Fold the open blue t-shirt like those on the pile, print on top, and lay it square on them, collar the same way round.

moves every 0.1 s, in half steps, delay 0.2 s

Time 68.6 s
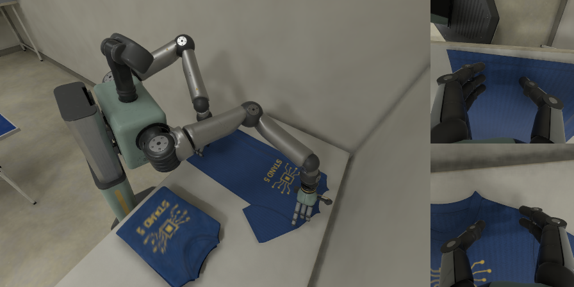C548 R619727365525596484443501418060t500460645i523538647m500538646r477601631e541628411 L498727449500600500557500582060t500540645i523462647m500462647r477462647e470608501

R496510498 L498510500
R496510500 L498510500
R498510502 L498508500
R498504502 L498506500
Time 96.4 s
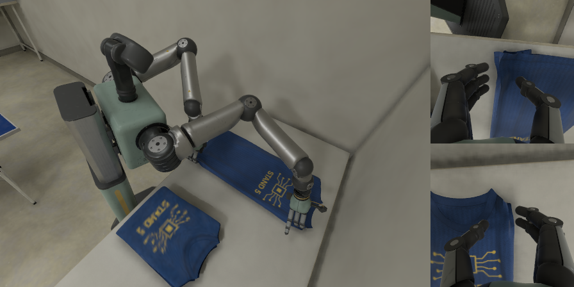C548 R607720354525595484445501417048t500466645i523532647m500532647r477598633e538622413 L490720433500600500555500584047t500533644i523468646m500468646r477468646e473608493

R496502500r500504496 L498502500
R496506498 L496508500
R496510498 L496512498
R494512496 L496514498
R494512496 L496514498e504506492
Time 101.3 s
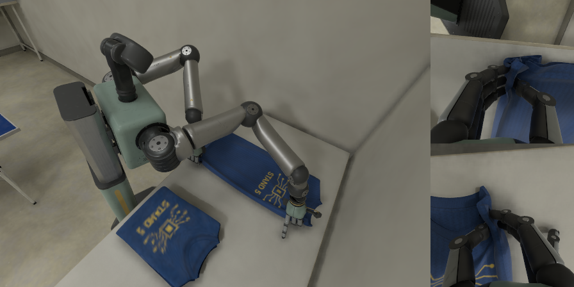C548 R606731353525595485445501417003t500478643i523488639m500498644r477590639e541628412 L490730432500600500555500584001t500519642i523507641m500500645r477507642e477614491

Rr500496502 Lr500507497
Rr500495503 Lm500518492
Rr500495503
Rr500495502 Lt500478490
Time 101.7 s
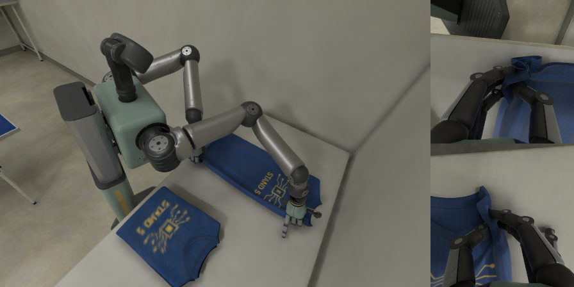C548 R606731353525595485445501417003t500478643i523488639m500498644r477586642e541628412 L490730432500600500555500584001t500517642i523512640m500498646r477509642e477614491

Rr500497501
Rr500498501 Lt500478489
Rr500496502 Lm500519490
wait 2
R498498500 L498498502
R500494504 L500494504
R502488506i500491494r500497501 L502488508
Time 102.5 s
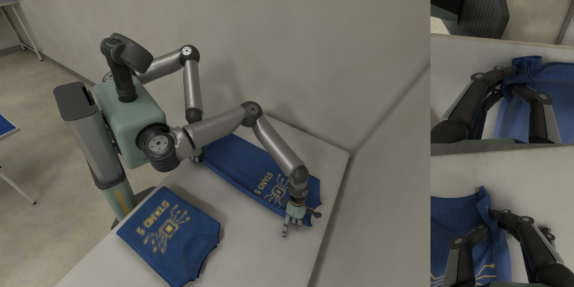C548 R606731353525595484445501417003t500478643i523488639m500498645r477581644e540628412 L490730432500600500555500584001t500516642i523512639m500498647r477509642e477614491

R504482508t500525489i500493496m500480489r500497501 L503484512t500478489
R505476512t500519493i500497499m500485492r500497501 L503480512
R507474514t500520493m500484492r500499500 L503478512
R507476512t500521492i500496497m500484491 L505478514
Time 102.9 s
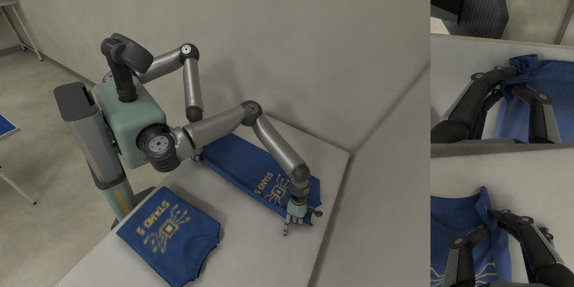C548 R607728355525596484445501417003t500478643i523487639m500498645r477577645e540627413 L491728434500600500555500584000t500515642i523513639m500497647r477509642e475612493

R507476512i500495496m500483490 L505478514
R505476512t500522490i500494496r500501500 L505478514
R505476512t500523490m500482490 L505478514i500501500
R505478510i500493496 L503480512
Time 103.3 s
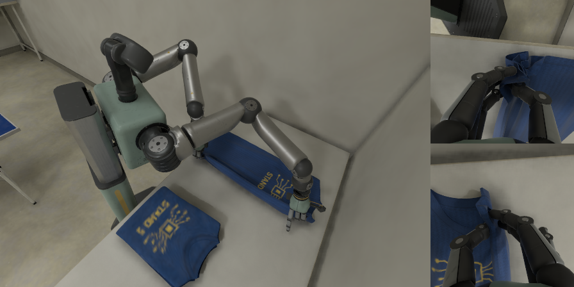C548 R609723358525596484445500417003t500478644i523488640m500499645r477577645e539624414 L493723437500600500555500583000t500515642i523514639m500497648r477509642e473609496

R505480510t500524489m500481489 L503482510
R504484508 L502488508
R502488504t500525489i500492495m500480489 L500492506
Rt500526488m500480488
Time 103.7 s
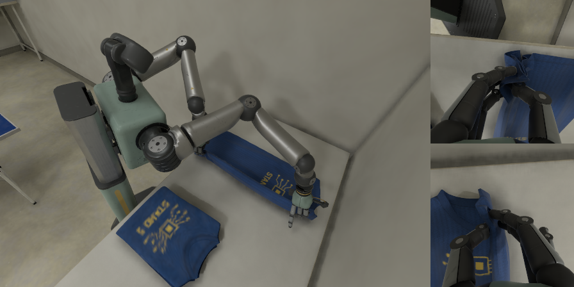C548 R611719360525596484445501417003t500478644i523488640m500499645r477578645e538622414 L494719439500600500555500583000t500514642i523514639m500497648r477509642e471607498

Ri500492494m500479488
Rt500527487i500492494m500479487 L498498500
Ri500491494m500478487
Rt500528486
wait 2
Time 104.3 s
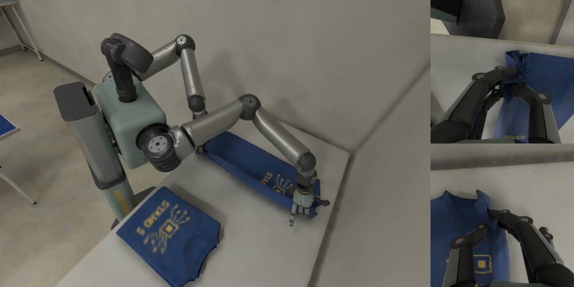C548 R611719360525596484445501417003t500478644i523487640m500499645r477578645e538622414 L494718440500600500555500583000t500514642i523514639m500497648r477509642e471607498

R500492504 L500494504e496492500
R503486510502500498500 L501486510
R507474516504498496500 L505476516
R509466521506498496500 L511470521
R513460523508498494500 L515464525
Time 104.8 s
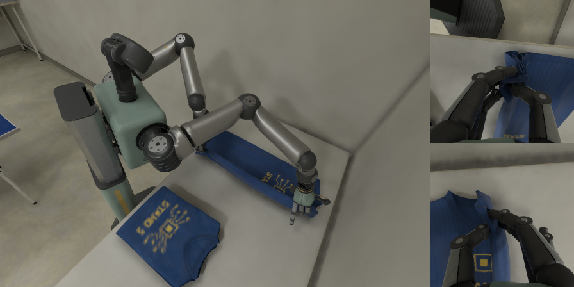C548 R612716362526595486445502416003t500478644i523487640m500499645r477578645e537620414 L495716441500600500555500583000t500514642i523514639m500497648r477509642e469604500

R515460525508496494500 L514460527
R516456527508496494500 L516456529
R514456527508498494500e492472492 L514458529
R516456527508498492500e493470490 L514458529
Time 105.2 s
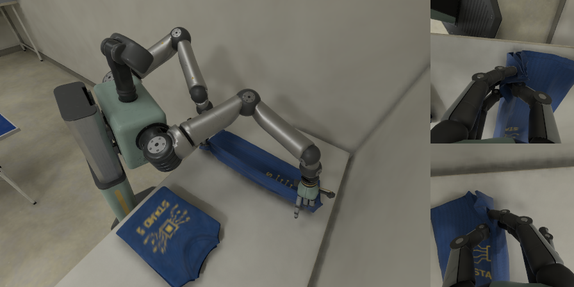C548 R616708368530595492447509415003t500478644i523486640m500499645r477578645e536615413 L499708447500600500555500583000t500514642i523514639m500497648r477509642e464600504

R514458527508496494500 L514458529
R516456527508496494500 L516456529
R516456527508496492500 L516458529
R516458529508496492500 L516460529
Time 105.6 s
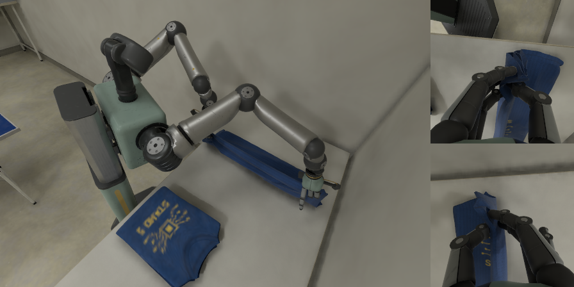C548 R619700373533594498450516415003t500478644i523486640m500498645r477578645e534610412 L503700453500600500555500583000t500514642i523514639m500497648r477509642e460596506

R516458531511496491500 L516460531e480478501
R518460531511496491500 L518462531
R518460531511496491500i500492494m500478487 L518462531
R518462531509496490500 L516462531
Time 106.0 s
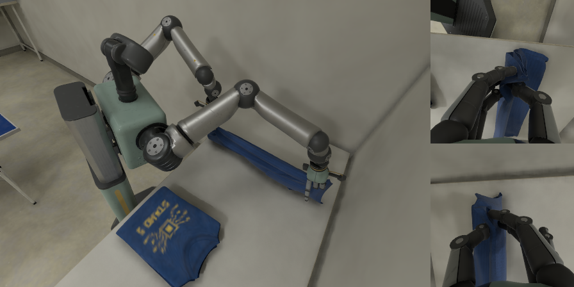C548 R624691380539592505453524415003t500478644i523486640m500498645r477578645e533605410 L507691459500600500555500583000t500514642i523514639m500497648r477509642e456592508

R518462531509496489500 L516460531
R518462531511494489500 L516460531
R516462531511494491500 L516462531
R518460531511496491500 L516462531
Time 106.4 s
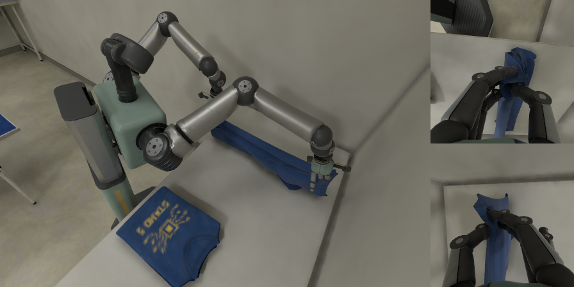C548 R629682388546588514459535416002t500478644i523486639m500498645r477578645e531601409 L512682467500600500555500583000t500514642i523514639m500497648r477509642e451587508

R518462531511496491500 L516462531
R518460531509496490500 L518460533
R518460531509494489500 L518462533
R518462533509494489500 L518462533
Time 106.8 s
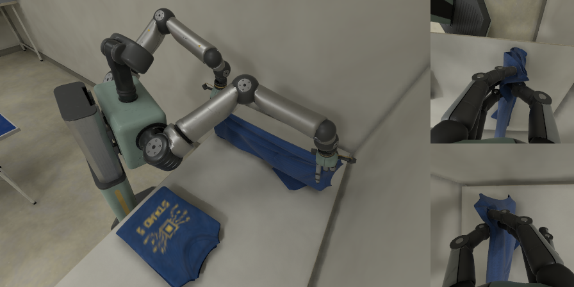C548 R634674395550584522464543417002t500478644i523486639m500498645r477578645e530598407 L516674474500600500555500583000t500514642i523514639m500497648r477509642e449585507

R518466531509496489500 L518464533
R520464533509496489500e498492492 L518466533
R518464535507494488500e498492492 L520466533
R518464535507494488500 L520466535
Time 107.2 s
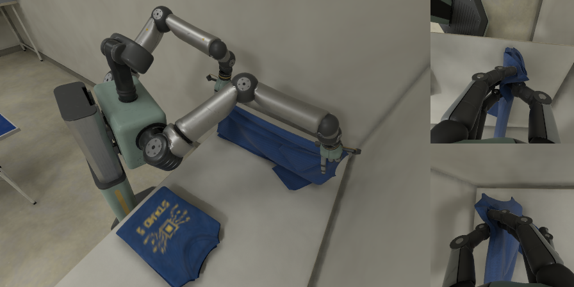C548 R639667402556578529471551419002t500478644i523486639m500498645r477578645e529596406 L521667481500600500555500583000t500514642i523514639m500497648r477509642e448582505

R520464535507494488500 L518464537
R520466533507494488500 L518466535
R520464535507494486500 L520466535
R518470533507496488500 L518472533
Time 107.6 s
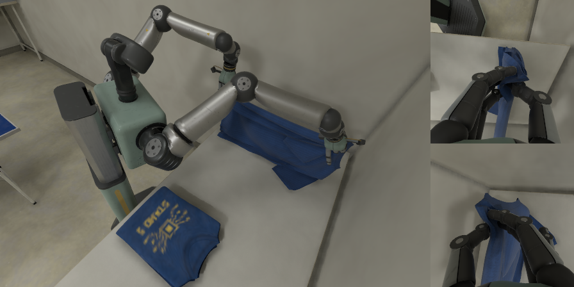C548 R644659410561571535479557421002t500478644i523486639m500498645r477578645e529595405 L526659489500600500555500583000t500514642i523514639m500497648r477509642e449580500

R518476533505496490500 L520478535
R518496531502498494500 L518496533
R516512529 L516512529
R513514523 L511518523
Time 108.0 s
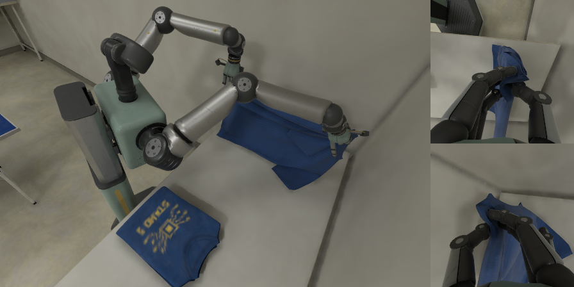C548 R648655417564566539485561422002t500478644i523486639m500498645r477578645e530597406 L531655496500600500555500583000t500514642i523514639m500497648r477509642e452581496

R505506514 L505512516
R500500506
R496496502
hold
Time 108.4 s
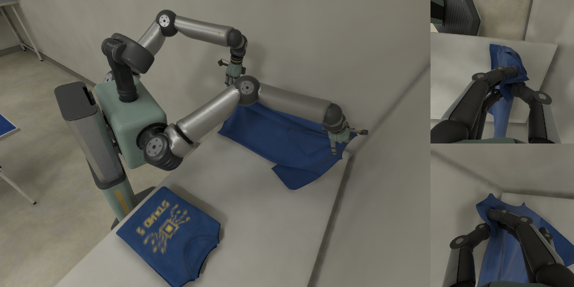C548 R651658421564566539484561422002t500478644i523486639m500498645r477578645e531599406 L533658500500600500555500583000t500514642i523514639m500497648r477509642e454583496

hold
hold
hold
hold
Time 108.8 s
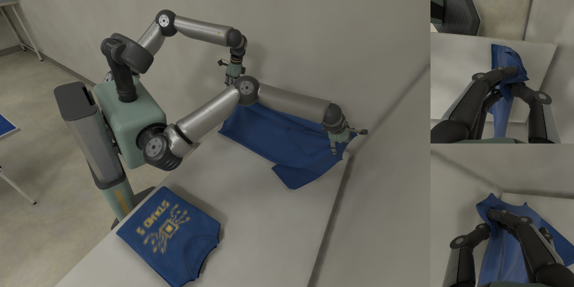C548 R650658421564566539484561422002t500478644i523486639m500498645r477578645e531599406 L533658500500600500555500583000t500514642i523514639m500497648r477509642e454583496

hold
hold
hold
hold
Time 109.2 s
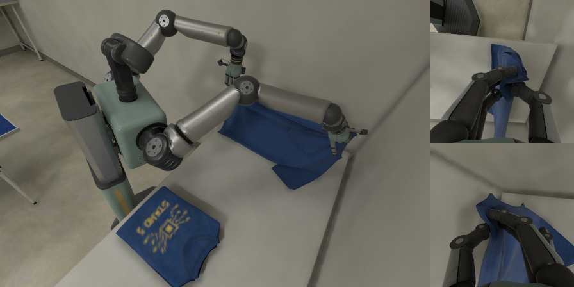C548 R650658421564566539484561422002t500478644i523486639m500498645r477578645e531599406 L533658500500600500555500583000t500514642i523514639m500497648r477509642e454583496

hold
hold
hold
hold
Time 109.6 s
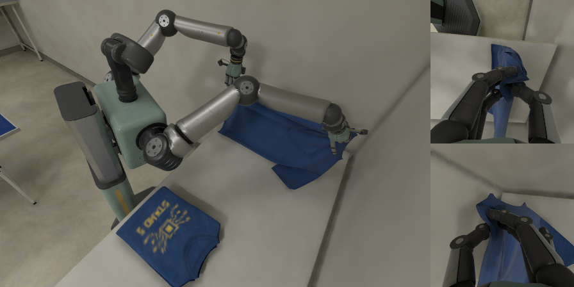C548 R650658421564566539484561422002t500478644i523486639m500498645r477578645e531599406 L533658500500600500555500583000t500514642i523514639m500497648r477509642e454583496

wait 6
R498500502 L498504504
R502506506 L500508506
R503514510 L503516510
R505520514 L505522514
R509524519 L507528518
R509526521 L509528521
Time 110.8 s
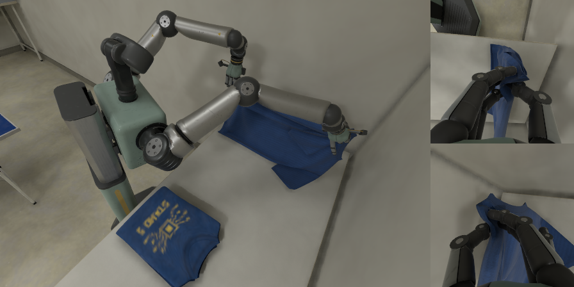C548 R651660422564566539484561422002t500478644i523486639m500498645r477578645e532601407 L534661501500600500555500583000t500514642i523514639m500497648r477509642e455585498

R509526519 L509530521
R509528517 L509530519
R505526512 L503530512
R500526504 L498526504502500498500e506510504
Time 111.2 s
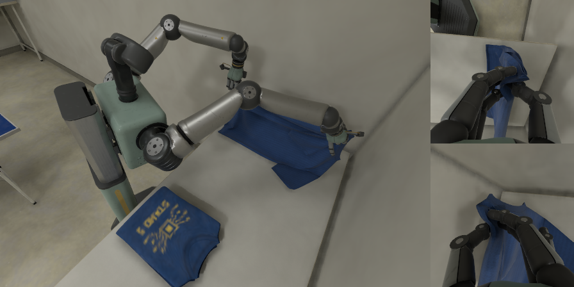C548 R654667426564566539484561422002t500478644i523486639m500498645r477578645e535606408 L537668505500600500555500583000t500514642i523514639m500497648r477509642e458589500

R489522491 L489524491504500496500e497502510
R479520479 L481522479506500496500
R477518475e504500498 L477522475506500496500
R481522477498500502500e504502496 L479524475504500496500
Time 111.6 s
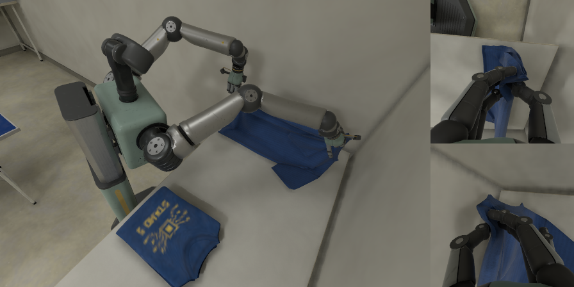C548 R654673426564566539484561422002t500478644i523486639m500498645r477578645e535608409 L537674505501600502555498583000t500514642i523514639m500497648r477509642e457590502

R481526477496502506500 L481526475504500496500
R481526477494504508500 L481526479504498496500
R481524477493504510500 L479526477504500496500
R483522479493504510500 L479526477504500496500
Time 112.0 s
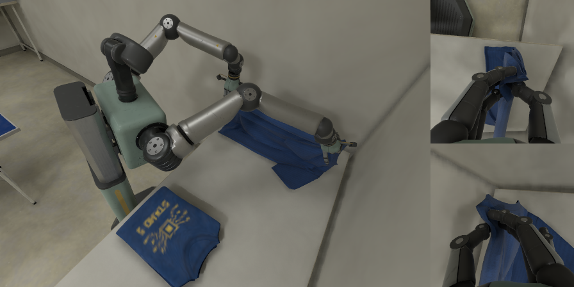C548 R650679420563568537482559421002t500478644i523486639m500498645r477578645e534608410 L533680499504600506555493583000t500514642i523514639m500497648r477509642e455590506

R483522477493506510500 L481526477504500496500
R481524477493506510500 L481526477504500496500
R481524477494504508500 L481526477504500496500
R481524477493504510500 L481526477504500496500
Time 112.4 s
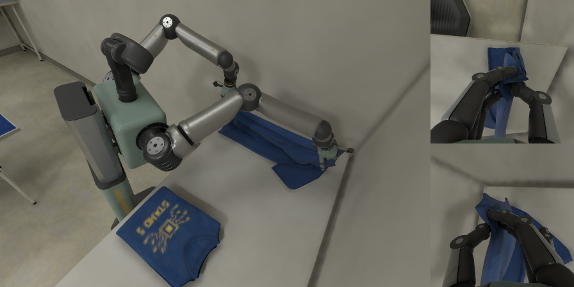C548 R647685415559575531475553419002t500478644i523486639m500498645r477578645e535609411 L530686494506599509555489583000t500514642i523514639m500497648r477509642e455591508

R483524479493504510500 L481526477504500498500
R483524479493504510500 L481526477504500498500
R483524479493504510500 L481526477504500496500
R481524477494504508500 L481526479504500496500
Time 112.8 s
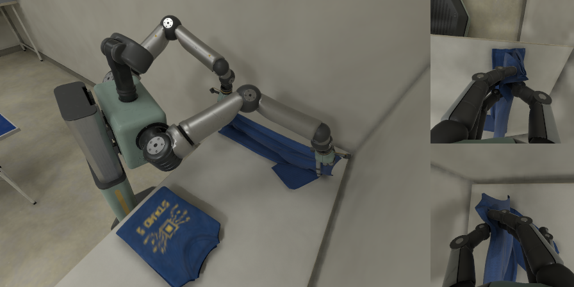C548 R644691410554580525469547418002t500478644i523486639m500498645r477578645e535611411 L526692489508599513555485582000t500514642i523514639m500497648r477509642e456592508

R481524477494504508500 L479526477504500496500
R483524477493506510500 L479526477504500496500
R483524477493506510500 L481526477
R481524477491504510500 L481526477504500496500e513508487
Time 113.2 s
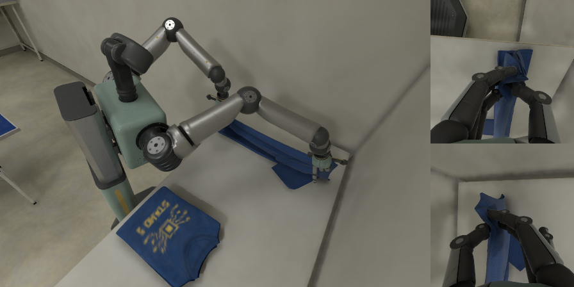C548 R640697405550585520463541416002t500478644i523486639m500498645r477578645e536613411 L523698484510598516554481582000t500514642i523514639m500497648r477509642e458594507

R481524479491504510500 L481526477504500496500e513508485
R481524479493504510500 L481526477504500496500e515510487
R483524477493504510500 L481526477
R483524479494504508500 L481526477504500498500
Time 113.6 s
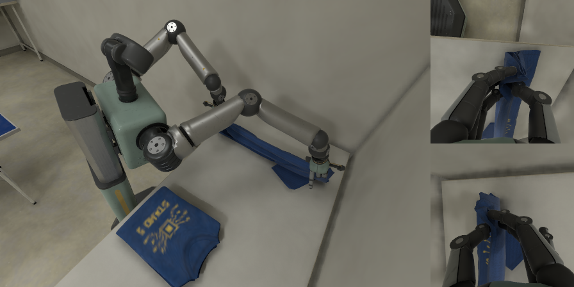C548 R637703401545588514458534416003t500478644i523486639m500498645r477578645e537615411 L520704479512597519554478581000t500514642i523514639m500497648r477509642e460595505

R483524479492504508500 L481528477
R483522479492504508500e504512498 L481526477
R485520481492504506500e504510498 L481522479
R485518485492504504500 L483518481
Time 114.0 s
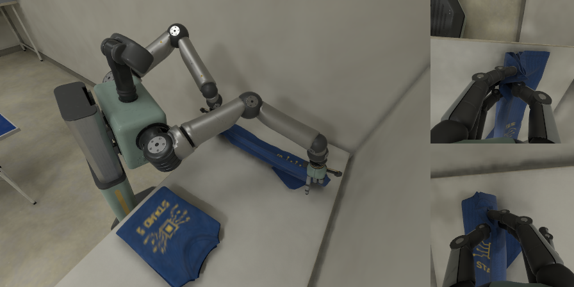C548 R634709395539592508454527415003t500478644i523486639m500499645r477578645e538618411 L516710474513597521554475581000t500514642i523514639m500497648r477509642e464598502

R489512489494502504500 L487514485
R492506494 L490510491
R494502496
hold
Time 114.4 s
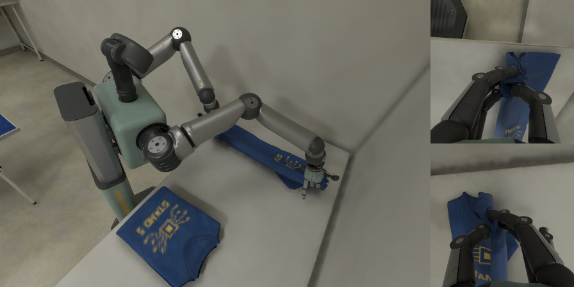C548 R632713392536593502451520415003t500478644i523486639m500499645r477578645e538619412 L513715470513597521554475581000t500514642i523514639m500497648r477509642e466600501

R496496500498500500500
L498498500
hold
R498498500
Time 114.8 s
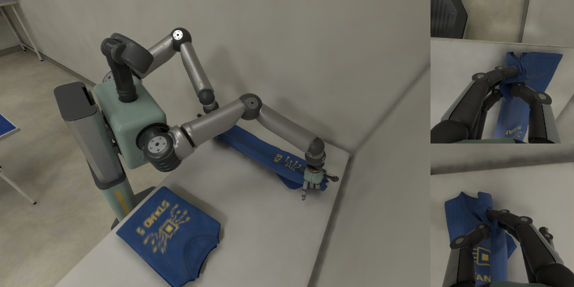C548 R631714391535594501451519415003t500478644i523486639m500499645r477578645e538620412 L513715469513597521554475581000t500514642i523514639m500497648r477509642e466601500

L496498500
hold
hold
hold
R496498498 L496500500
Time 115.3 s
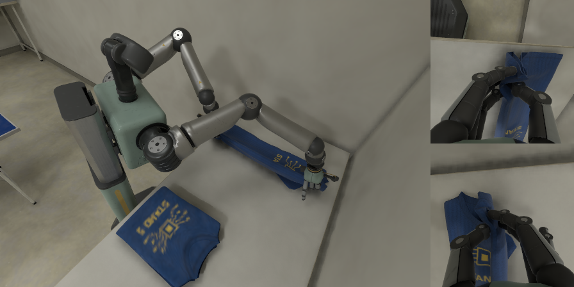C548 R631714391535594501451519415003t500478644i523486639m500499645r477578645e538620412 L513715469513597521554475581000t500514642i523514639m500497648r477509642e466601500

R494502496 L494502496
R490506491 L490506491500500498500
R489510487 L489510487502500496500
R487512483 L487514485
R487512483 L485514483502500498500
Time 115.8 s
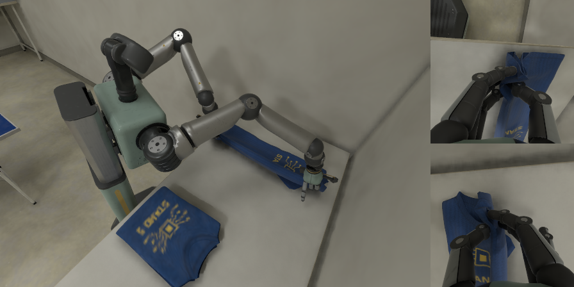C548 R630716389535594501451519415003t500478644i523486639m500499645r477578645e538620413 L512717467514597522553474580000t500514642i523514639m500497648r477509642e467601499

R485512483498502502500 L485512481502500498500
R485510483496502504500 L483510479
R487506483494502504500 L483508479
R487506483492502504500 L483508479
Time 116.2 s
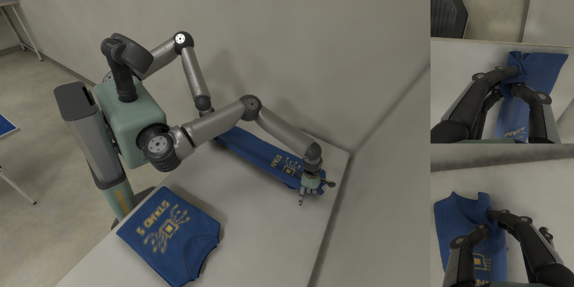C548 R628719386534594499450517415003t500478644i523486639m500499645r477578645e538622413 L509720463515596523553472580000t500514642i523514639m500497648r477509642e470603496

R487508485492502504500 L483508479
R487510485494504504500 L483508479
R487512485494504504500 L485510483e507506486
R489514485494502504500 L487514485498500502500e507508488
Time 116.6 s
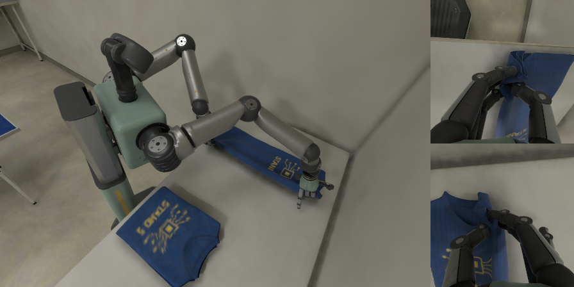C548 R625721382531595494448511415003t500478644i523486639m500499645r477578645e538624414 L506722459515596523553472580000t500514642i523514639m500497648r477509642e472605493

R489516489494502504500m500477486 L489516487
R490514491496502504500 L491514489496500502500
R492510494 L492512494
R494506496498500502500 L494506496
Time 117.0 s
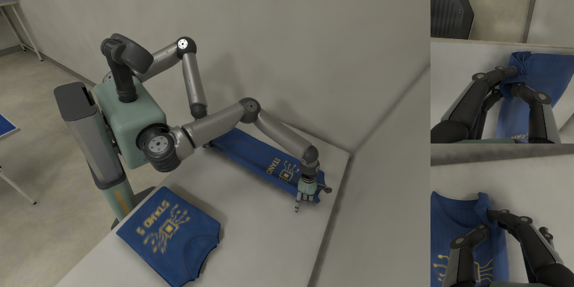C548 R624725379528595489446506416003t500479644i523486639m500499646r477578645e539627414 L504725456514597522554474580000t500514642i523514639m500497648r477509642e473607491

L494502498
hold
hold
hold
